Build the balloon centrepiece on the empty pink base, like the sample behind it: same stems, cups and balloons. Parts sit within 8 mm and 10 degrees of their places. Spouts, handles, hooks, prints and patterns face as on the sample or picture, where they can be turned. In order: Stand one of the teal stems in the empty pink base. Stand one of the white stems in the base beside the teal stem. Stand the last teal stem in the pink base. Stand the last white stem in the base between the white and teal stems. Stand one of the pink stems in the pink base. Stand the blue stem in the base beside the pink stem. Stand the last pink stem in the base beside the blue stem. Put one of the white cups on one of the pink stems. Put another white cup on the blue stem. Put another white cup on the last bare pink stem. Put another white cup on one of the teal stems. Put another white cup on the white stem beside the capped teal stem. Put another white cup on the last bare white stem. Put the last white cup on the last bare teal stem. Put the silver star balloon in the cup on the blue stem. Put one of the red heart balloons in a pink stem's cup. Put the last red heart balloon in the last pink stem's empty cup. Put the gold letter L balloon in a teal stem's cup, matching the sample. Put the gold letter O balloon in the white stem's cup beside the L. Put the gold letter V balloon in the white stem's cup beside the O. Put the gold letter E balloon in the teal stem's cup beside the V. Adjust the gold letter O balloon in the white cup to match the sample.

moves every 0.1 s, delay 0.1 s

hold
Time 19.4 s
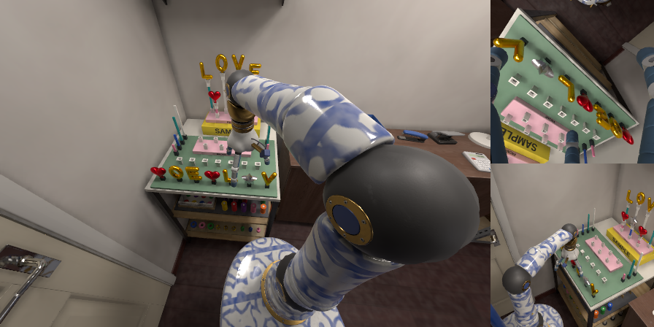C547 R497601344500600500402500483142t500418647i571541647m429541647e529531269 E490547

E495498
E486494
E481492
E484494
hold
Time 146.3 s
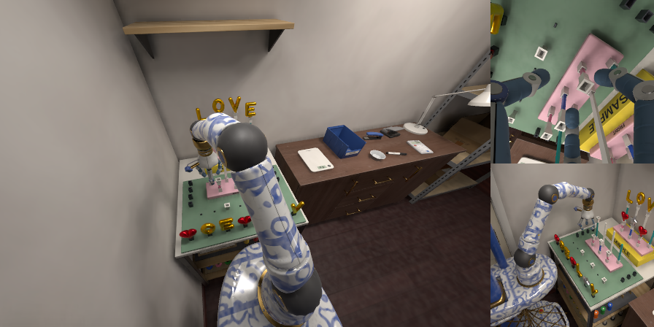C545 R460649374501600500475500597056t500464647i531518647m469518647e497550312 E486545

R523545477500501501500
R522547482
R521547486
R518542490
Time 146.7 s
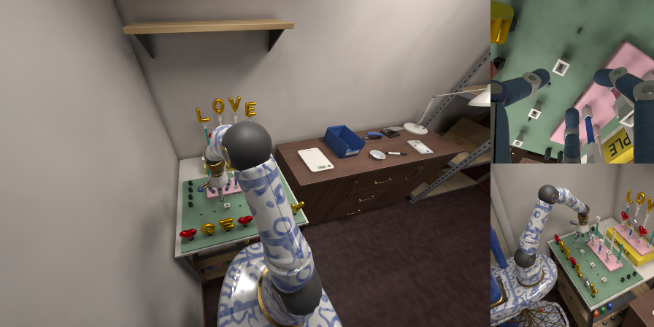C545 R470669364500600500475500597056t500464647i531518647m469518647e499549311 E486545

R514536493
R509526495
R504517498
R501508499
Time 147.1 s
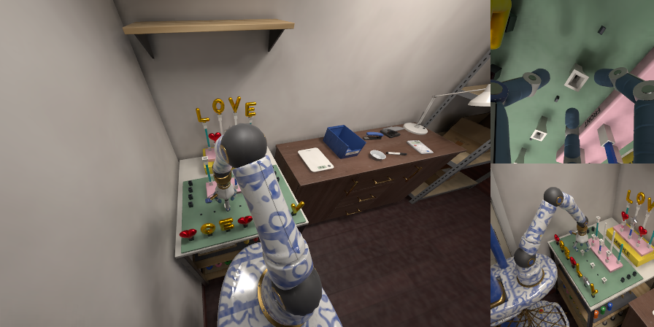C545 R475683361500600500475500597056t500464647i531518647m469518647e498554317 E486545

hold
hold
hold
R501508501t500505500i496498500m504498500
R501518501500501500500t500507498i492495498m508495498
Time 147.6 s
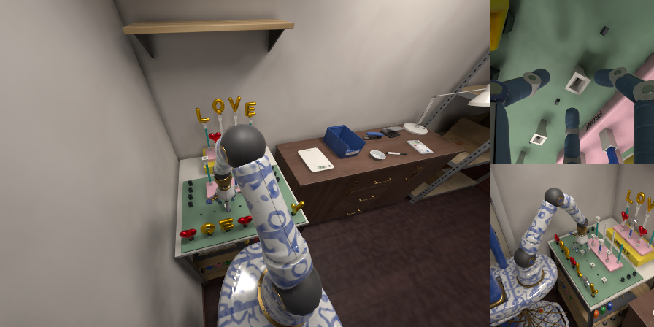C545 R475684361500600500475500597056t500464647i531518647m469518647e497555318 E486545

R500523500t500502500i498499500m502499500
R500523500t500503499i496498499m504498499
R500518500t500511497i488493495m512493495
R500513500t500502500i498499500m502499500
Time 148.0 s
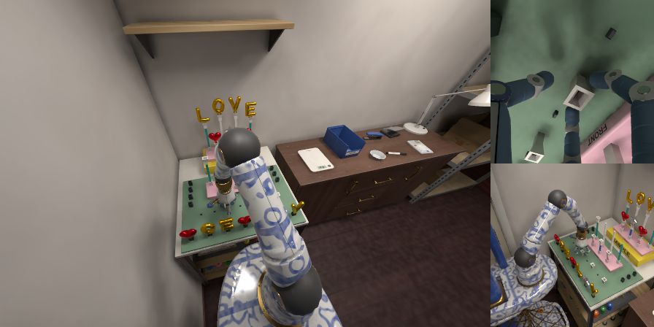C545 R476692361500600500476500597046t500468646i527515646m474515646e495561323 E486545

R500507500t500497502i504502502m496502502
Rt500494502
hold
hold
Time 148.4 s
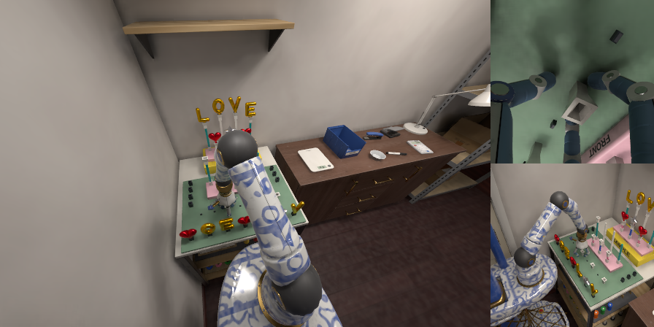C545 R476697361500600500476500597043t500470647i525515646m475514646e494563325 E486545

Ri492495500m508495500
Ri490494499m510494499
Ri485492494m515492494
Ri486492493m514492493
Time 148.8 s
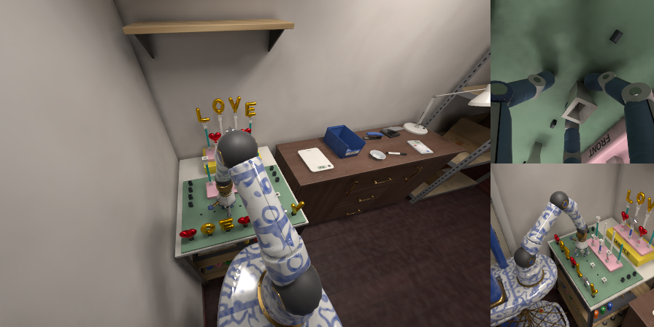C545 R476697362500600500476500597034t500469646i519511646m481511646e494563324 E486545

Ri486492492m514492492
Ri486493492m514493492
Ri485495492m514495492
hold
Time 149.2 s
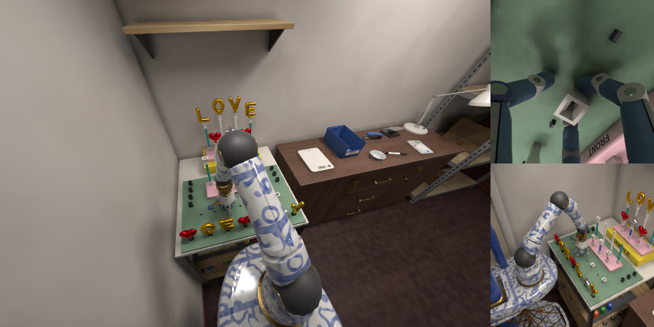C545 R475697362500600500476500597025t500469646i515506643m485505643e494563324 E486545

Ri486497493m514497493
hold
hold
R500491499
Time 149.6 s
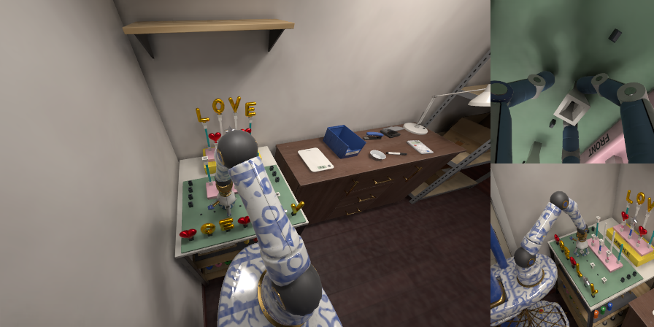C545 R475697362500600500476500597025t500469646i515506643m486506643e494563324 E486545

R500480499
R501469503
R501461509499500500500
R500455516
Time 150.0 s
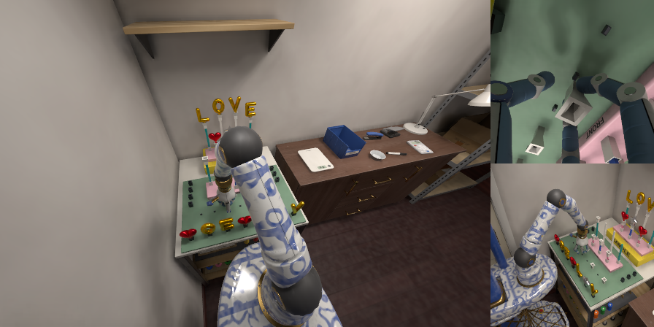C545 R476689362500600500476500597025t500469646i515505643m486505643e496558321 E486545

R499451520e508485486
R499451523499500499500
R498452526
R498453529499500500500
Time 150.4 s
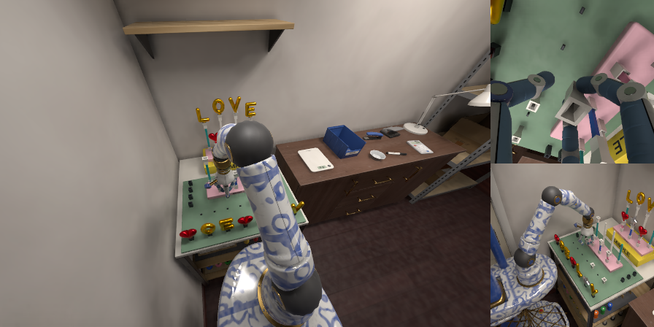C545 R475666372500600499476501597025t500469646i515505643m486505643e500551315 E486545

R498454531499500500500
R497455533
R496457534499499499500
R496459535
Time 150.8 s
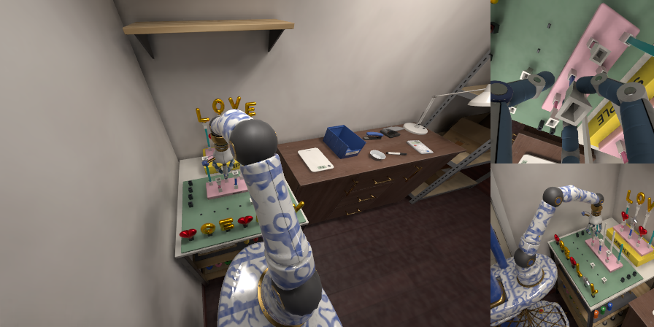C545 R474648383500600498476502597025t500469646i515505643m486505643e502551316 E486545

R495460536
R495465533
R496474529499500500500
R497487521
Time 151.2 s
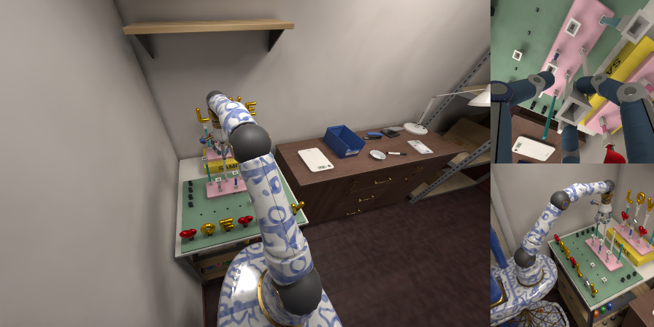C545 R472631398501600497475503597025t500469646i515505643m486505643e501559324 E486545

R498497514
R499501507
R500501502
hold
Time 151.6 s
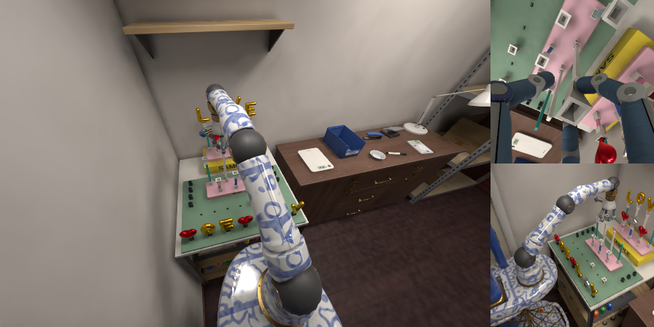C545 R471627405501600496475504597025t500469646i515505643m486505643e500567331 E486545

hold
R499508500500499500500
R499515501501498499500
R499515501501498499500
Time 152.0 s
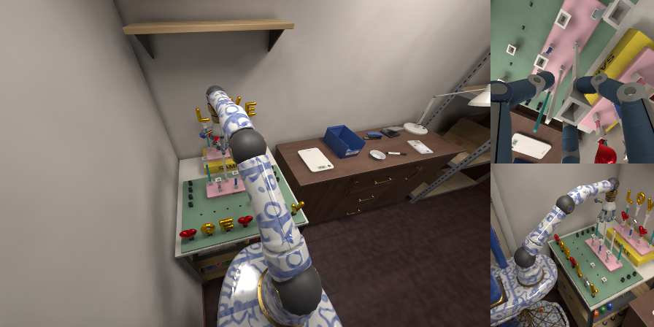C545 R471629405501600496475504597025t500469646i515505643m486505643e500567331 E486545

R500513500
R500512500
R500512500500501501500
R500512500500502501500
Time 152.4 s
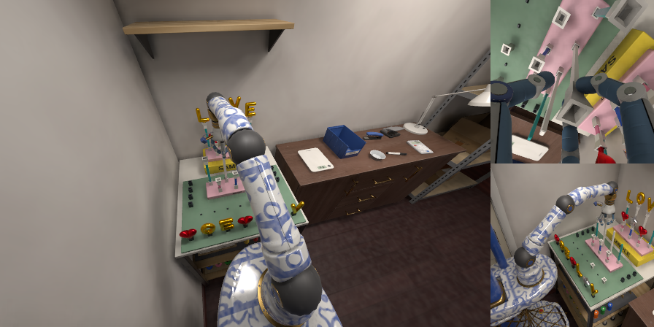C545 R471635405502600497473503596025t500469646i515504642m486504642e499567331 E486545

R500513500500502500500
R500510501
hold
hold
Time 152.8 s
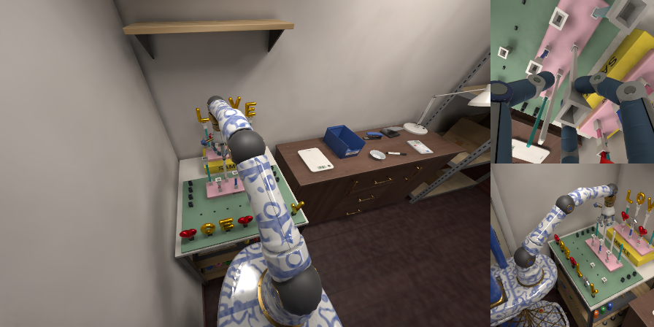C545 R471638405501600497475503597024t500469646i515503641m486503641e499567331 E486545

R500504500i490498496m510498496
R500503500i496500499m504500499
R500502500i500501500m500501500
R500501500t500498500i501502500m499502500
R500500500t500497500i501502500m499502500
R501498500t500497500i502502500m499502500
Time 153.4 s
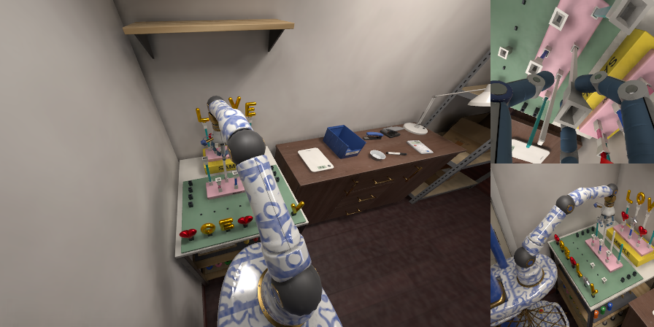C545 R471638405501600497475503597027t500468646i516503641m484503641e499567331 E486545

R501496500t500494500i507506502m493506502
R500493500i513512504m487511504
R500485500t500498500i511511504m488511504
R500478500t500501500i508508503m492508503
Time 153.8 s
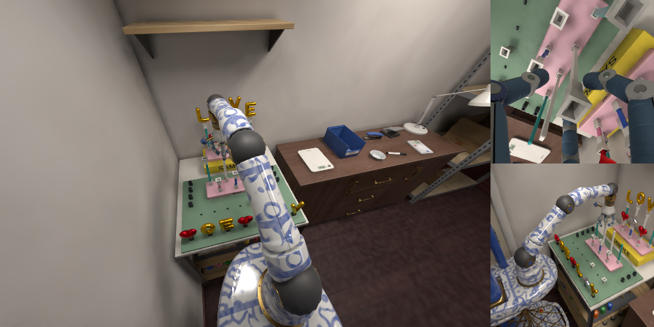C545 R471637405501600497475503597041t500463646i523509643m478509643e499567331 E486545

R502473497i504504502m496505502
R504474492
R509485479i501502500
R515500464m499501500
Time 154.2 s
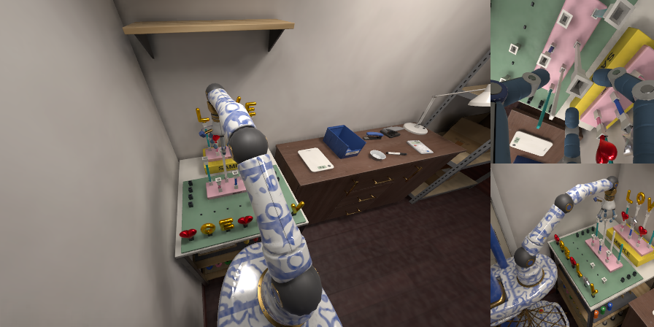C545 R471626403501600497475503597055t500464647i531517646m470517647e500564329 E486545

R521509457i500501500
R525515457501500500500
R528521461
R530525465
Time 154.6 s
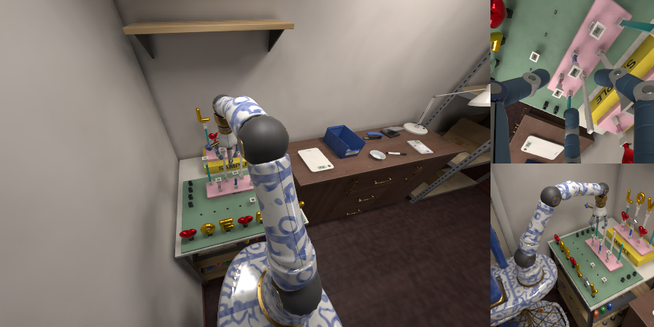C545 R481630385501600499475501597056t500464647i531518646m469518647e507548313 E486545

R532530472499500500500
R534534478
R534537484500500500500
R532539490
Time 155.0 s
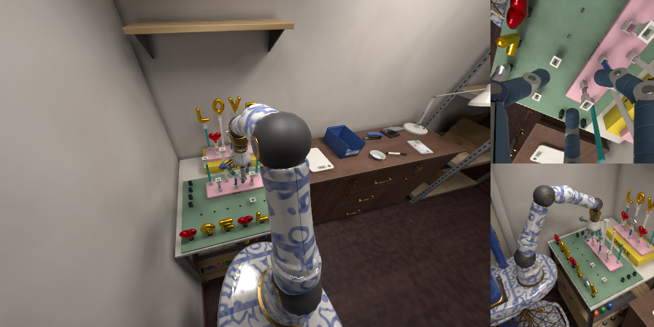C545 R495644373501600499475501597056t500464647i531518646m469518647e513542305 E486545

R528543493500500500500
R523546496
R516549497
R511549498501500500500
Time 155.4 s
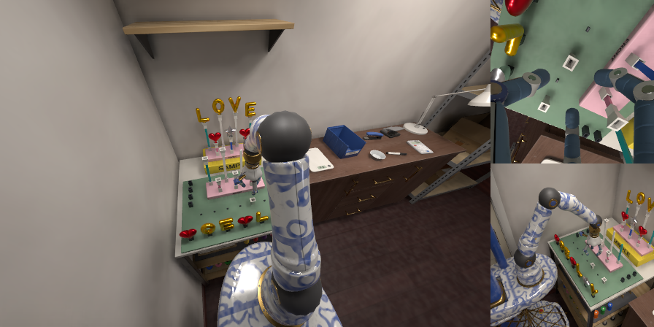C545 R506661371500600499475501597056t500464647i531518646m469518647e515544310 E486545

R506544498
R504536499
R502525499
R500516500
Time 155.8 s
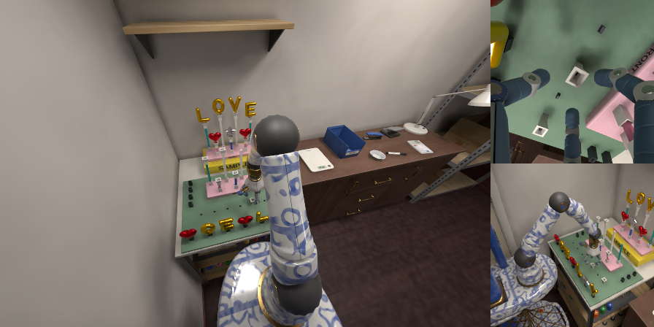C545 R509681370500600499475501597056t500464647i531518646m469518647e514552321 E486545

R500507500
R500502500
hold
hold
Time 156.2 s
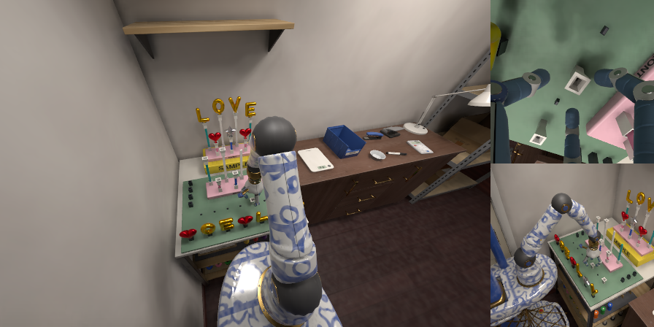C545 R509684370500600500475500597056t500464647i531518646m469518647e514554324 E486545

R500508500t500503500i498499500m502498500
R500517500500501500500t500505500i496497500m504498500
R500522500t500502500i499499500m501499500
R500523500t500506498i492495497m509495497
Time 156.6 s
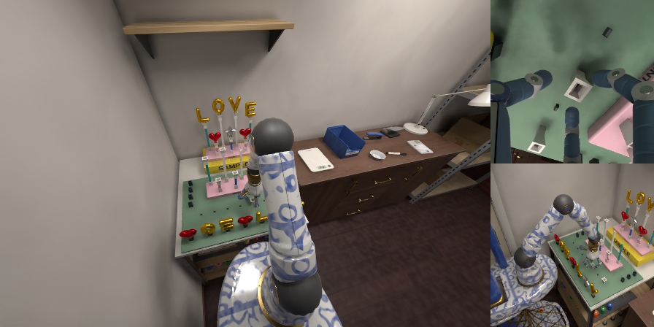C545 R509689370500600500476500597050t500467646i529517646m471516647e513556326 E486545

R500519500t500502500i498499500m502499500
R500513500t500505499i493496498m507496498
R500506500t500499501i502501501m498501501
R500502500i502501501
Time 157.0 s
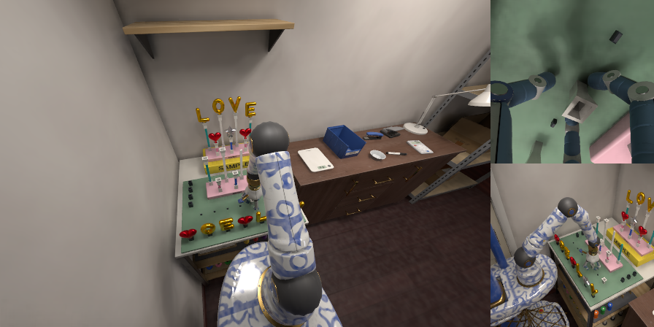C545 R509697370500600499476501597039t500471646i524514645m477513645e513561331 E486545

hold
Rm498501501
Ri492496501m508496501
Ri490495499m510495499
Ri486492494m515492494
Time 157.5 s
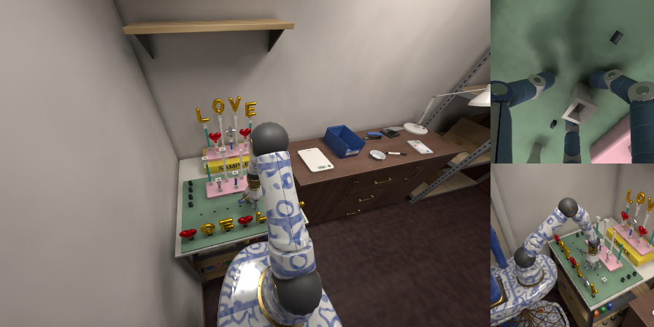C545 R509697370500600500476500597043t500469646i525514647m475514647e513562331 E486545

Ri486491493m514492493
Ri487492492m514492492
Ri486493492m514493492
Ri486495492
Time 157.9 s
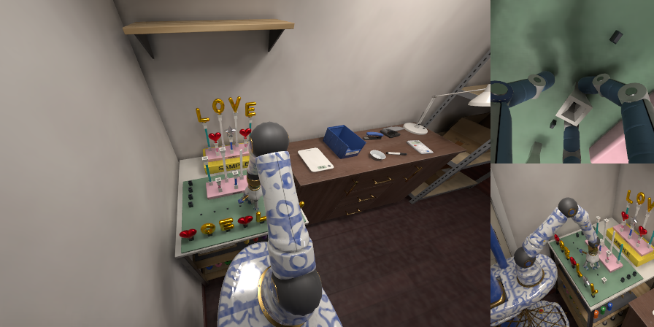C545 R509697370500600500476500597027t500469646i515507643m485508644e513562331 E486545

hold
hold
Rm514496493
hold
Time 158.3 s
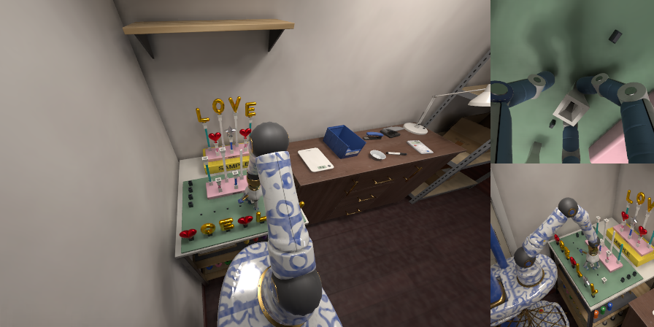C545 R509697370500600500476500597025t500469646i515506642m486506643e513562331 E486545

hold
R500490499
R500480499
R499468501
R498460505
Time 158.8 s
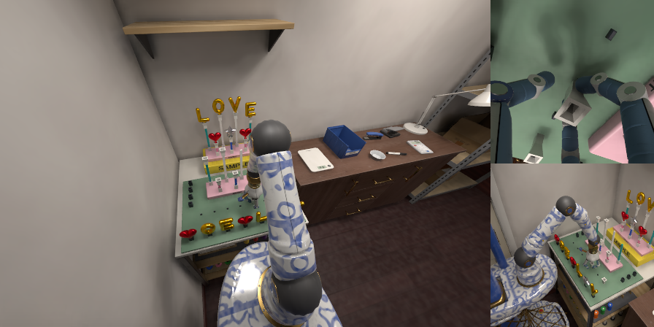C545 R509691370500600500476500597025t500469646i515504642m486504643e513559329 E486545

R495453510499500500500
R492450515
R490450520
R489451524499500500500
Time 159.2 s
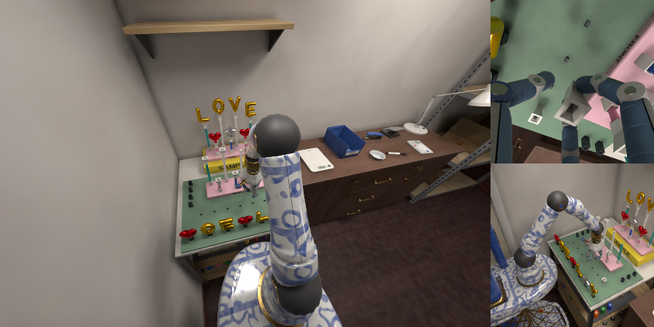C545 R507670375500600499476501597025t500469646i515504642m486504643e514550319 E486545

R489453528498500500500
R488455530
R487457532499499499500
R487457533
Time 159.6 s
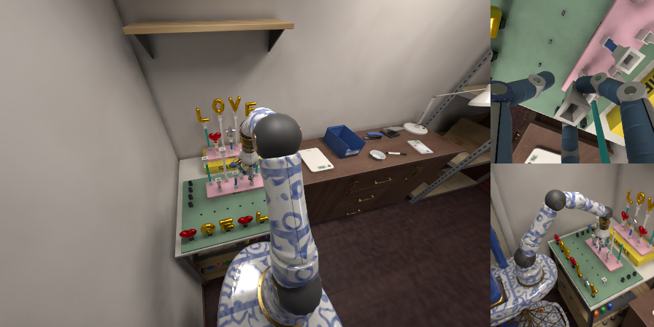C545 R502652385500600498476502597025t500469646i515504642m486504643e514549317 E486545

R487459535499500500500
R487461536
R488467533
R490474529
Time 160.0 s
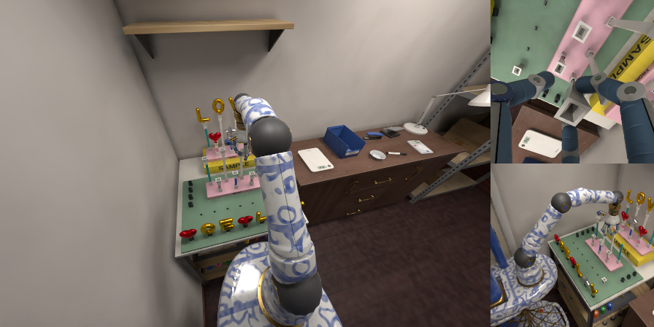C545 R496632402501600496476504597025t500469646i515504642m486504643e511555324 E486545

R493487521500500500500
R495498513
R498502506
hold
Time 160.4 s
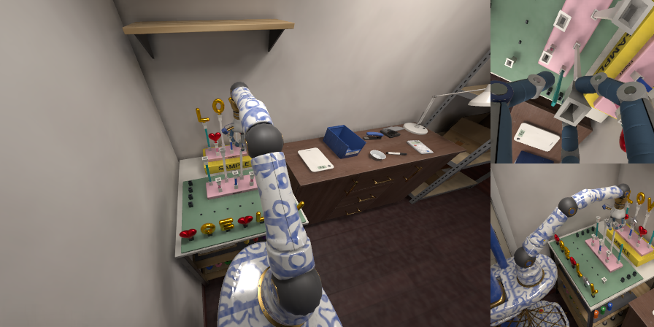C545 R493627410501600496476504597025t500469646i515504642m486504643e510563332 E486545

hold
hold
R499508502500499499500
R499514504500498498500
R500515504500498498500
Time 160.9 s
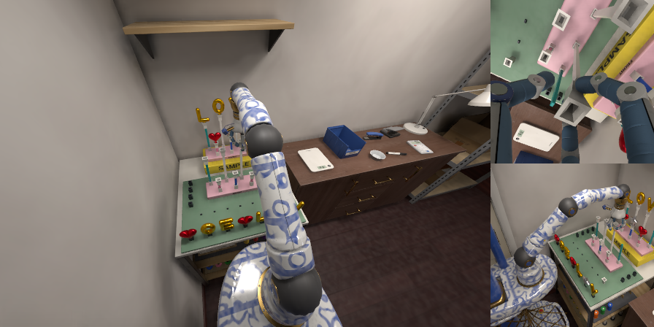C545 R493629410501600496475504597025t500469646i515504642m486504643e509565333 E486545

R500513501
R500512499
R499512500501501500500
R499513500
